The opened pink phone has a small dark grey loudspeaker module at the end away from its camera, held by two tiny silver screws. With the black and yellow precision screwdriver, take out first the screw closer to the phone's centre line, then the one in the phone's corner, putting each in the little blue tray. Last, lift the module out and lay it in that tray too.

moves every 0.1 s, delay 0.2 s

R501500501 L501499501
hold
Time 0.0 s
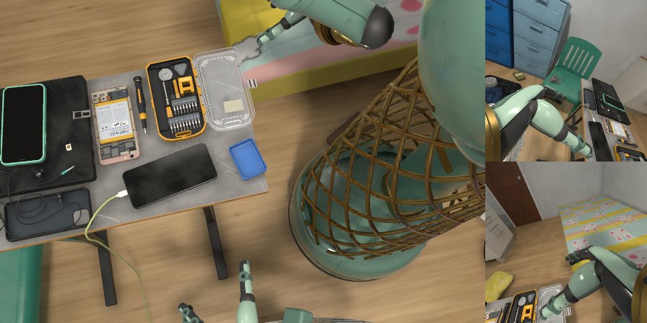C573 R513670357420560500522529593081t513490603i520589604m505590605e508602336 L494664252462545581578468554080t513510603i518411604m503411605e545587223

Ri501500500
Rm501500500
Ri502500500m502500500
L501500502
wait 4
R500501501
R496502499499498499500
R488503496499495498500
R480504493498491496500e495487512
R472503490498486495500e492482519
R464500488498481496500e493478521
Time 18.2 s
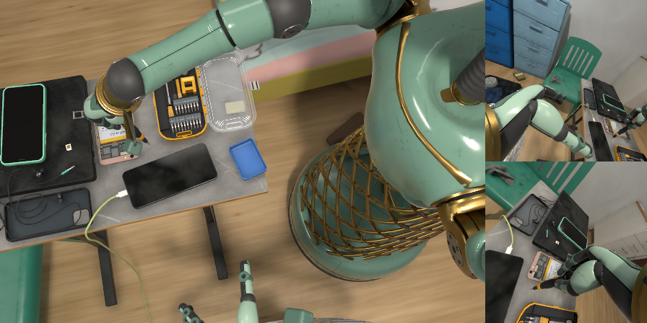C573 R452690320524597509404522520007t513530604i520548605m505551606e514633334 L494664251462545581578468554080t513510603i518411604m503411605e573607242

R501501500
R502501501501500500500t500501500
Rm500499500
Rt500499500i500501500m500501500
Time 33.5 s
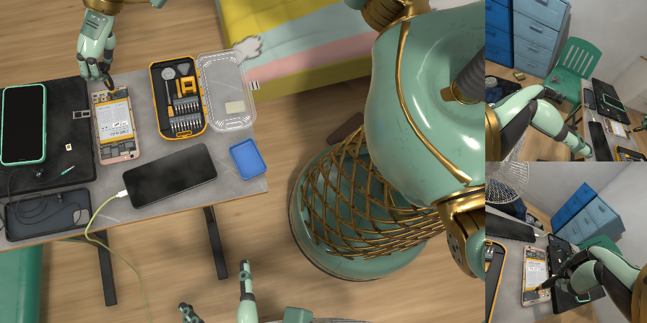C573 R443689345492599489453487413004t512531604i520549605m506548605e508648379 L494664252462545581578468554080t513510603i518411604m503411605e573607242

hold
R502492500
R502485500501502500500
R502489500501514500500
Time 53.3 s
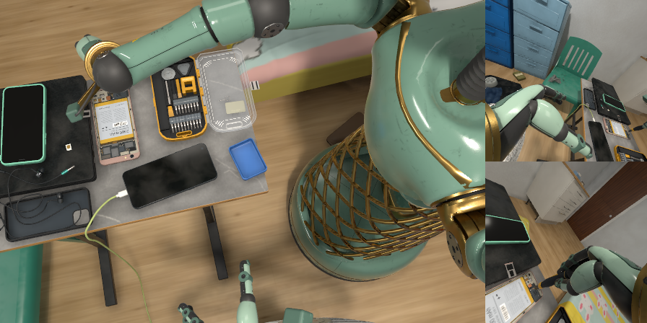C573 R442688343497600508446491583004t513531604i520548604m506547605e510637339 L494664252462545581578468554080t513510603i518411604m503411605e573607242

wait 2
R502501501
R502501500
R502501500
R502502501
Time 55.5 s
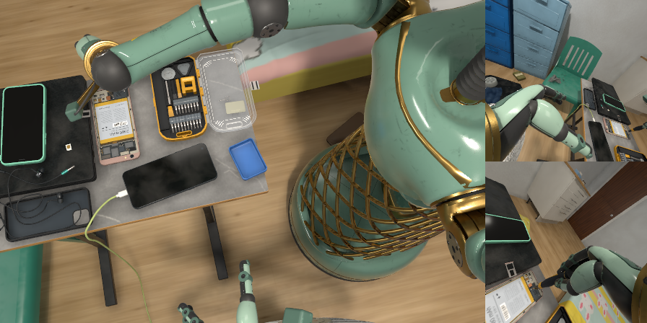C573 R443688343497600508446491583004t513531604i520548604m506547605e510637339 L494664252462545581578468554080t513510603i518411604m503411605e573607242

hold
hold
hold
R501499501
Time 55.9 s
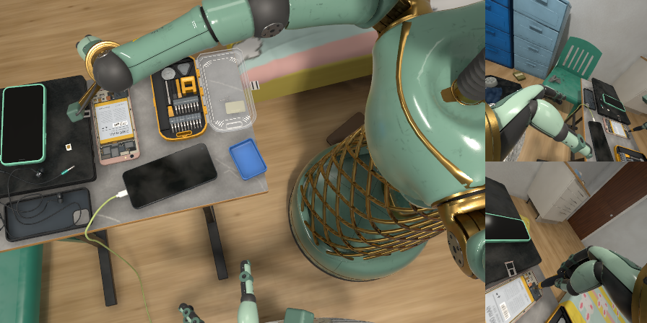C573 R443688343496600508446491583004t513531604i520548604m506547605e510637339 L494663251462545581578468554080t513510603i518411604m503411605e573607242

R502497501
hold
hold
hold
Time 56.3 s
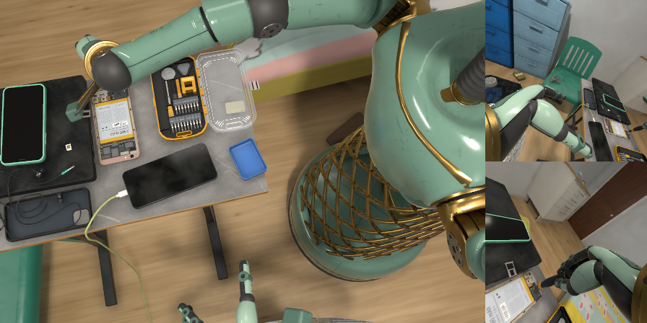C573 R442688343497600508446491583004t513531604i520548604m506547605e510637339 L494664252462545581578468554080t513510603i518411604m503411605e573607242

hold
hold
R501501502
R501501501
R502501501
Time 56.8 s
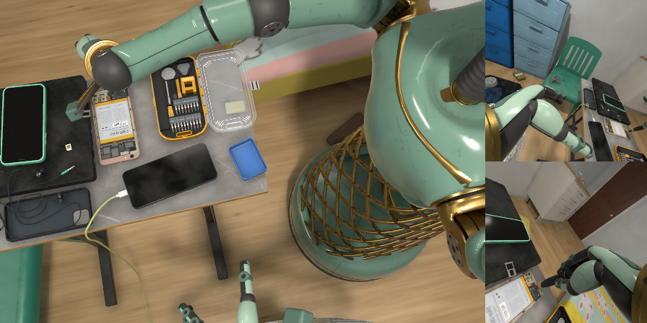C573 R443688343497600508446491583004t513531604i520548604m506547605e510637339 L494664251462545581578468554080t513510603i518411604m503411605e573607242

hold
hold
hold
hold
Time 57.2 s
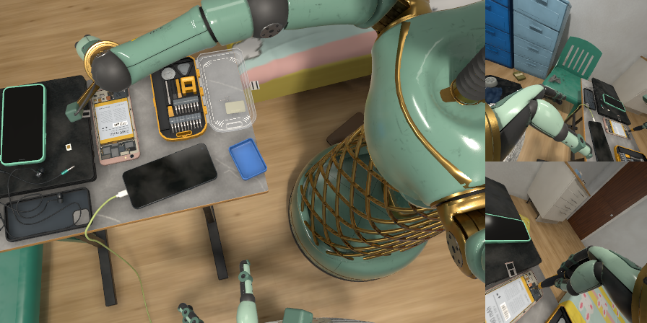C573 R442688343497600508446491583004t513531604i520548604m506547605e510637339 L494664251462545581578468554080t513510603i518411604m503411605e573607242

hold
hold
R502500501
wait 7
R502501501
hold
R502502502
R502503502t501517494i497491497
hold
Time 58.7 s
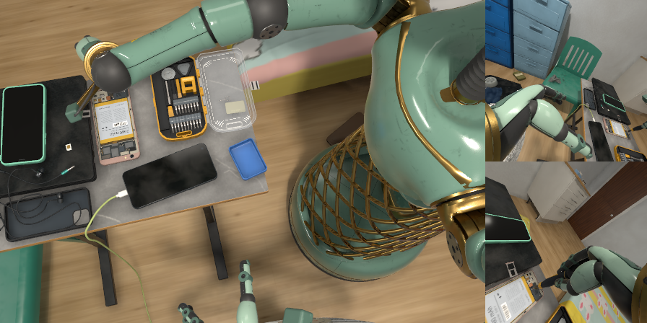C573 R442688343497600508446491583004t513531604i520548604m506547605e510637339 L494664251462545581578468554080t513510603i518411604m503411605e573607242

hold
hold
hold
hold
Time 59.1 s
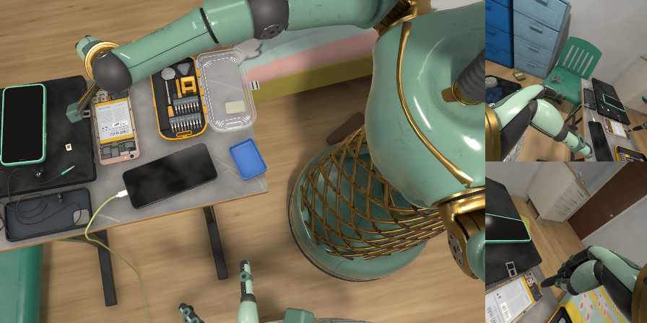C573 R442688343496600508446491583004t513531604i519549605m506547605e510638339 L494663251462545581578468554080t513510603i518411604m503411605e573607242

hold
hold
hold
hold
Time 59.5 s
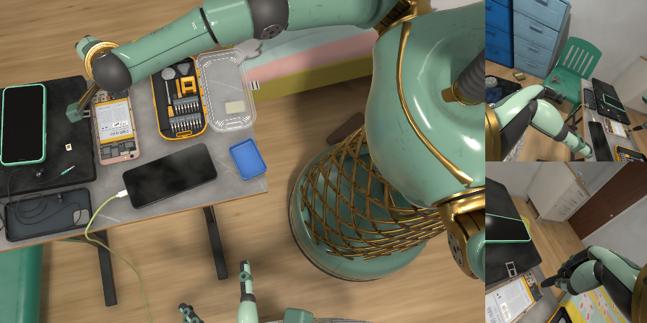C573 R442688343496600508446491583004t513531604i519549605m506547605e510638339 L494664251462545581578468554080t513510603i518411604m503411605e572607242

R502500501
R502498501
hold
hold
hold
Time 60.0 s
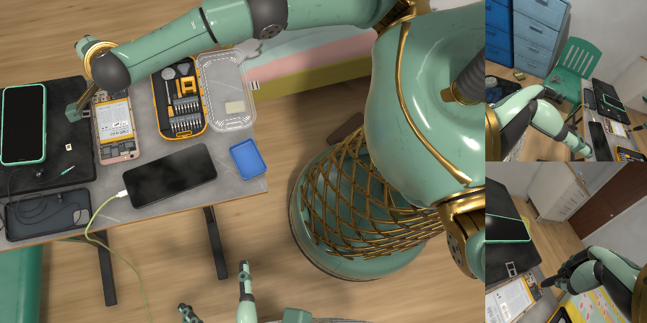C573 R442688343497600508446491583004t513531604i519549605m506547605e510637339 L494664252462545581578468554080t513510603i518411604m503411605e573607242

hold
hold
R503500502
hold
hold
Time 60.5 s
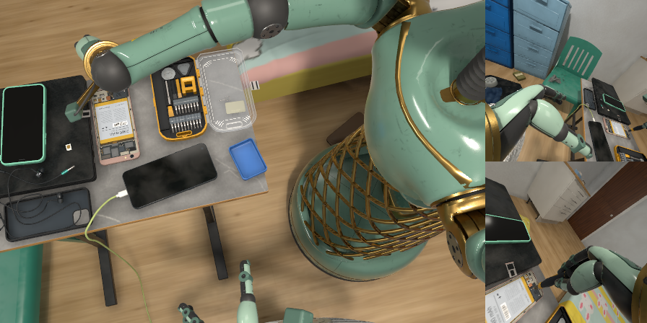C573 R442688343497600508446491583004t513531604i519549605m506547605e510637339 L494664251462545581578468554080t513510603i518411604m503411605e573607242

Rt500516493i499490496
hold
hold
R502501502
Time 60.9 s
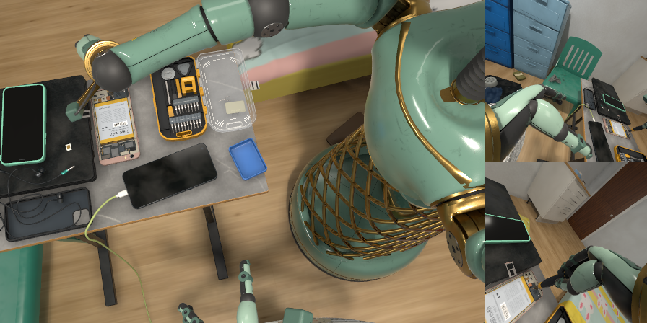C573 R443688343497600508446491583004t513531604i520549605m506547605e510637339 L494664251462545581578468554080t513510603i518411604m503411605e573607242

hold
hold
hold
hold
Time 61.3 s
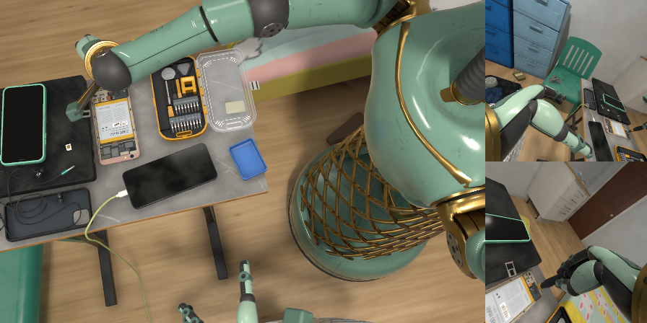C573 R443688343497600508446491583004t512531604i521548605m506547605e510637339 L494664251462545581578468554080t513510603i518411604m503411605e573607242

R501499501501500501500
R501499500502500502500
hold
R502500501501500501500
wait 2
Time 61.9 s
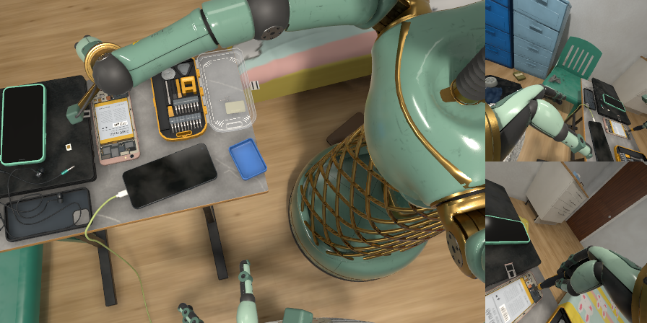C573 R442688343495599510446489583004t512531604i521548605m506547605e511637338 L494664251462545581578468554080t513510603i518411604m503411605e573607242

hold
R503500502
R503501502t502516494m499491495
hold
R502500502
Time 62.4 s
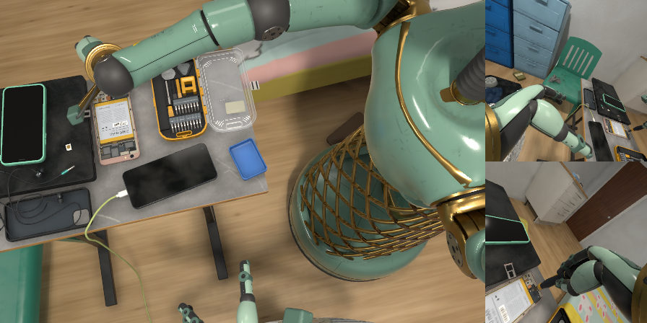C573 R442688343495599511446488583004t512531604i521548605m506547605e511637338 L494664251462545581578468554080t513510603i518411604m503411605e573607242

hold
hold
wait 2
R503500501
hold
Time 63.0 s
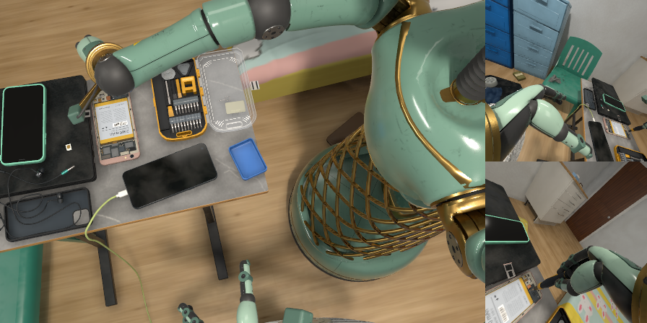C573 R442688343495599511446488583004t513531604i521548605m506547605e511636338 L494664251462545581578468554080t513510603i518411604m503411605e573607242

R502500501
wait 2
R502501501
hold
R502502501
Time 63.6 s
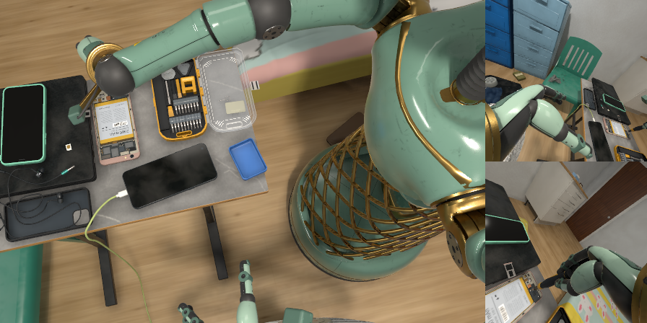C573 R443688343495599511446488583004t513531604i521548605m506547605e511636338 L494664251462545581578468554080t513510603i518411604m503411605e573607242

R502503502
hold
hold
hold
